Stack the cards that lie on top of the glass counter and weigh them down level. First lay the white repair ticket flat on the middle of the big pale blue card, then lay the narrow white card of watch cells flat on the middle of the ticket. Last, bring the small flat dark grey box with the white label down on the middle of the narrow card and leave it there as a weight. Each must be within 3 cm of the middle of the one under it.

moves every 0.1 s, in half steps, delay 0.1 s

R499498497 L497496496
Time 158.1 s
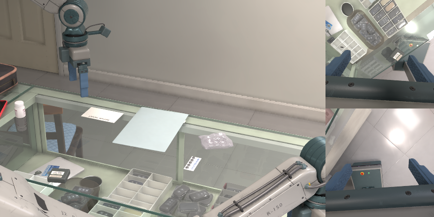C527 R576683457500600500539500408110e499662423 L444658598500600500539500408110e368553595

L498496499
L499494506503500499500
L500488521505500496500
L502482539508500493500
L500474559510498490500
L497468578513498489500
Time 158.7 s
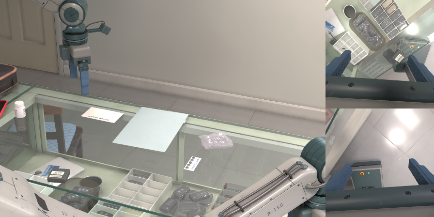C527 R576684457500600500539500408110e499662424 L444657601502600502539501408110e366554595

L493464594514496487500
L488462607517494486500
L482464618519492485500
L474466624521488486500
L464472630520486488500
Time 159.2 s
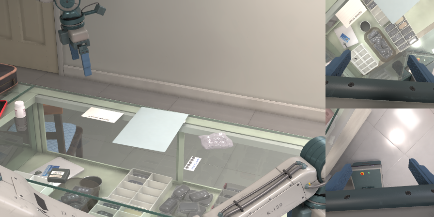C527 R576683457500600500539500408110e499662424 L443650623512599513543507410110e352568598

L455482630518484492500
L448496626515482492500
Re503496504 L445510618512480495500e485626503
L446528605506478497500e496638503
L448544588503478499500e517634498
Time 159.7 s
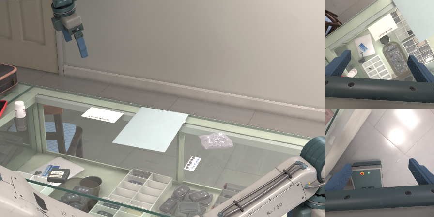C527 R576683457500600500539500408110e499662423 L435648651517595525554513417110e343594599

L459560569498480504500e532646495
L472574548493482505500
L489580533488484505500
L506586514485486508500
L522584498484490509500
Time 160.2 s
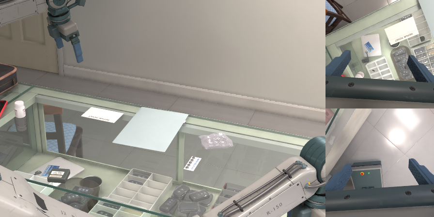C527 R576683457500600500539500408110e499662423 L428661667512596524565511425110e350622598

L535580485482494508500
L544570474482498508500
L549562467482500508500
L551550464482502508500
L548540465485502508500
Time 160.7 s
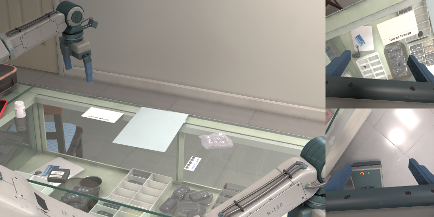C527 R576683457500600500539500408110e499662423 L435678665505599511568504427110e370642595

L543530466487504507500
L534520471490504506500
L523512478
L512504486
hold
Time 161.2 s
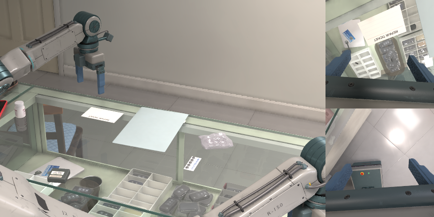C527 R576683457500600500539500408110e499662423 L444686659500600501566500425110e384648592

L500496496500500500500
hold
hold
hold
hold
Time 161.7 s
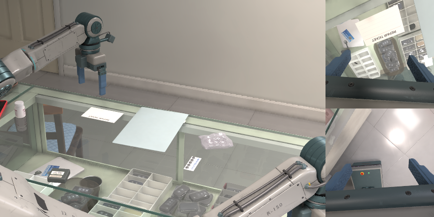C527 R576683457500600500539500408110e499662423 L445686658500600500566500425110e385648592

hold
L497494494
L495492493
hold
hold
hold
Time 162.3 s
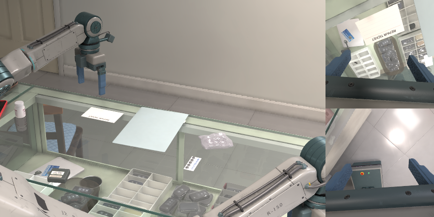C527 R576683457500600500539500408110e499662423 L445686658500600500566500425110e384648592

hold
R497508496e502508501 L499506497e512510499
R497524496e502524501 L499522497e512526499
R497544496e502540501 L499542497e510544499
R499554497e502548501 L499554497e510552499
R499556497e502550501 L499556497e508554498
R499548497e504548502 L499546497e507550499
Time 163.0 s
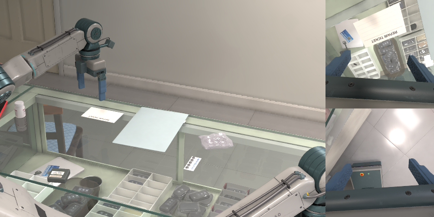C527 R576690457500600500539500408110e499668423 L445692658500600500566500425110e384654592

R499532497e505538503 L497528496e508540502
L497510496
hold
hold
hold
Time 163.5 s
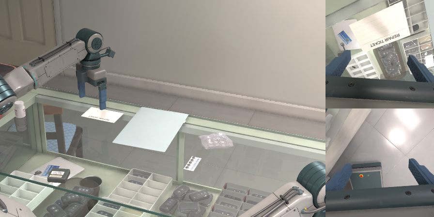C527 R576697457500600500539500408110e499676423 L445699658500600500566500425110e384662592

hold
hold
L507510504500500500468
L517522511
L527540521
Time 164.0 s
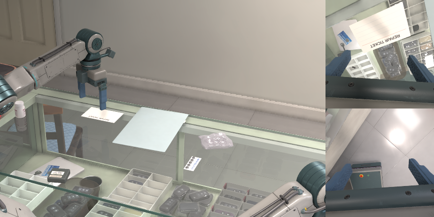C527 R576697457500600500539500408110e499676423 L445700658500600500566500425110e385662592

R499498497 L533552527500500500500
L531558526
L525554520
L515544510
L505528503
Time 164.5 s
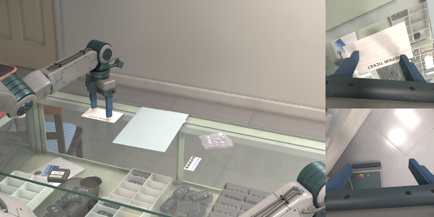C527 R576697457500600500539500408110e499676424 L452712664500600499566500425078e398661590

L498514499
hold
hold
hold
L497506496
hold
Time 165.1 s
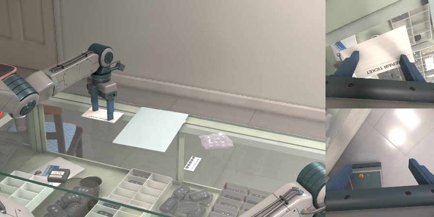C527 R576697456500600500539500408110e499676424 L453714664500600500566500425078e401661590

hold
L497512496
L496516500
L484518512500496500500
L471518528499490502500
L465518536499478502500
L465518536499468502500
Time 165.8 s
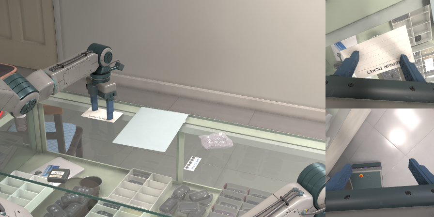C527 R576697456500600500539500408110e499676424 L452714666501600500567500426078e402659590

L471518528500460500500
R497496505 L476518519500456500500
L483518511500454500500
L488518505499454502500
R499498502 L493518501499452502500
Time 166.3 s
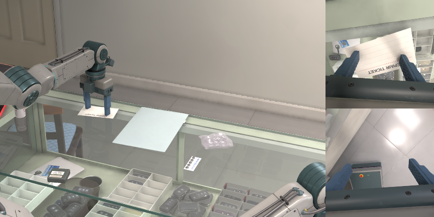C527 R576697456500600500539500408110e499676424 L447714671500600501584500446078e403655592

L496518500500452500500
L496518498500452500500
L497518501500452500500
L498518499498452499500
L499518497500452500500
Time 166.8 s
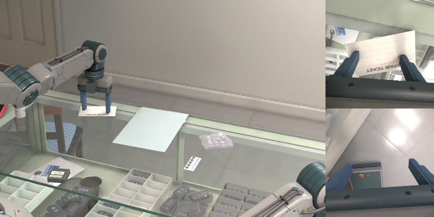C527 R576697456500600500539500408110e499676424 L446714672500600500597500477078e403655592

L497518496499452502500
L498518495498452499500
L497518496498452499500
L498518499500452500500
L499518497500452500500
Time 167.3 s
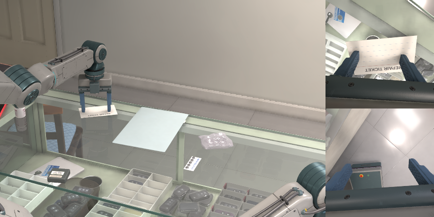C527 R576697456500600500539500408110e499676424 L446714672500600500600500510078e403655592

L499518497500452500500
L499518497498452499500
L499518497498450499500
L500518496498450499500
L498518495500452500500
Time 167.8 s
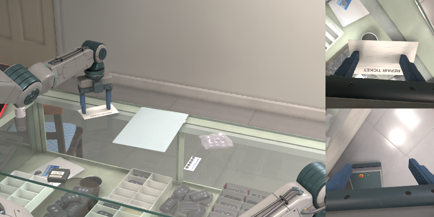C527 R576697456500600500539500408110e499676424 L446714672500600500591500542078e403654592

L498518495500452500500
L500518496500452500500
L499518497498452499500
L499518497500452500500
L499518497500452500500
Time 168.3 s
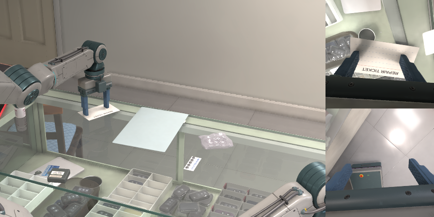C527 R576697456500600500539500408110e499676424 L446714672500600500572500570078e403655592

L499518497500452500500
L499518497500452500500
L499518497500452500500
L500518496500458500500
L499518497500464500500
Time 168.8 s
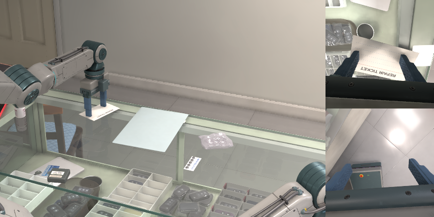C527 R576697456500600500539500408110e499676424 L446714672500600500545500589078e403655592

L501518498500476500500
hold
L499518497
hold
hold
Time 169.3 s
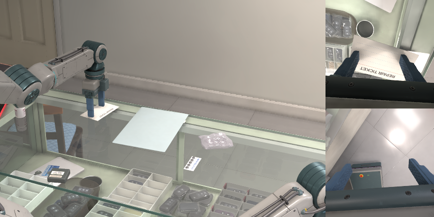C527 R576697456500600500539500408110e499676424 L446714672500600500531500595078e403655592

L499518497500484500500
L499518497500474500500
L499518497500466500500
L499516497500466500500
L499502497500474500500
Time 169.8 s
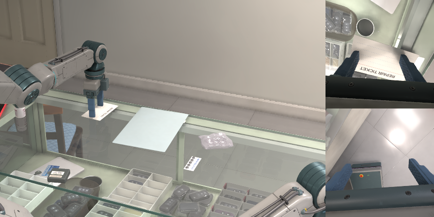C527 R576697456500600500539500408110e499676424 L446714672500600500519500598078e403655592

L499486497500488500460
L498474499500508500460
L496464498500532500460
L497468494500564500500
L496478491500594500460
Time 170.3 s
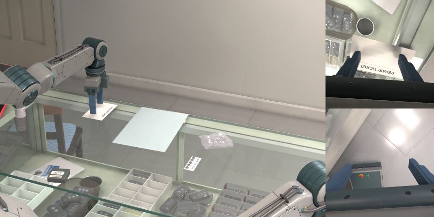C527 R576697457500600500539500408110e499676424 L446711672500600500523500597062e401655593

L497490494500612500460
L499496497500618500462
L498500499500620500500
L499498497500622500500
L497496496500622500500
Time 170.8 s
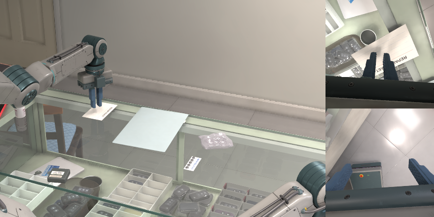C527 R576697457500600500539500408110e499676423 L446709672500600500588500548002e401655593

L498494495500616500500
L498496487500588500500
L501500480500558500500
L501504473500538500500
L502504471500532500500
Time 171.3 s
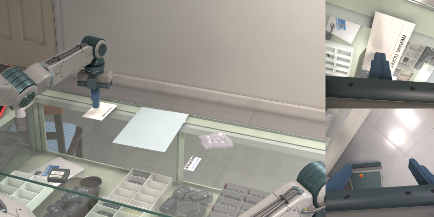C527 R576697457500600500539500408110e499676423 L447710670500600500598500481000e399656592

L502510471500528500500
L502514476500524500500
L502520483
L499522493
L501516507
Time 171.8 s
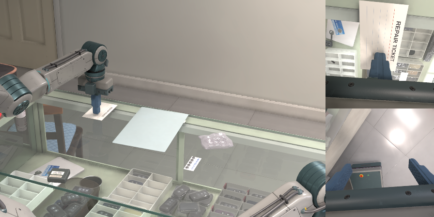C527 R576697457500600500539500408110e499676423 L447713666500600500593500463000e396661591

L503506520
L509506534
L513506548503500499500
L517504557512502495500
L519504562523502492500
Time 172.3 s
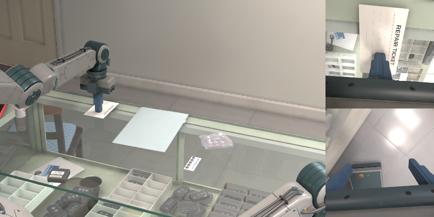C527 R576697456500600500539500408110e499676424 L449714672500600500593500463000e404655592

L517502561531500489500
L513504557532500488500
L510504549529500488500
L507504538523500492500
L505504525
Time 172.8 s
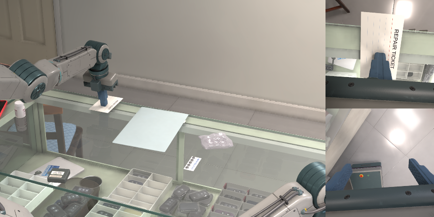C527 R576697456500600500539500408110e499676424 L452713684508598520593500462000e407651593

hold
hold
hold
hold
L498494499
L500484500503500499540
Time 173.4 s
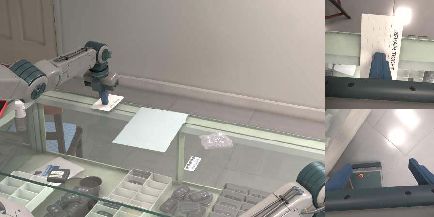C527 R576697456500600500539500408110e499676424 L453713686509597524593500463000e407651593

L502470508509500496540
L507462517515498492540
L512464533526498489540
L517478545534498487540
L520492552537498486540
